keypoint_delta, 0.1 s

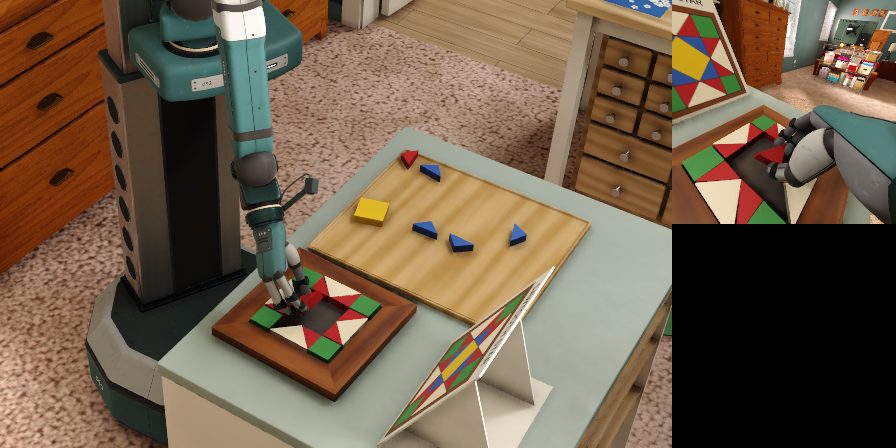R -10 1298 1329, 51 84 -18, -28 -3 -96, 23, tips 15 28 124, 24 67 125, 6 65 125. Base. Camera 1352, 2 65 76, 100 -4 0

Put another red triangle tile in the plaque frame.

R501512500495500488503501516t500504499i500497499m500500499 B500500500
